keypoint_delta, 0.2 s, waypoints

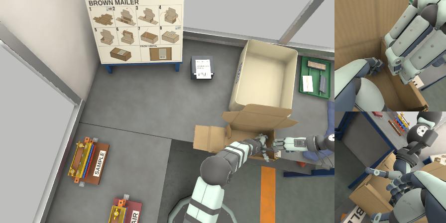R 507 906 135, -9 100 -3, -98 -8 18, 49, tips 13 9 105, 18 70 105, 4 70 105, -11 70 102. L 472 961 141, 63 63 -45, -24 -39 -89, 81, tips 13 26 94, 18 -104 94, 3 -105 95, -10 -106 92. Base. Camera 1827, 0 94 33, 100 0 0

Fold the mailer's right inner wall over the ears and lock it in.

R549503520460495456479489485t500500500i500500500m500500500r500500500 L501507499501500500501500501t494496502i500500501m500500500r498500500 B500500500
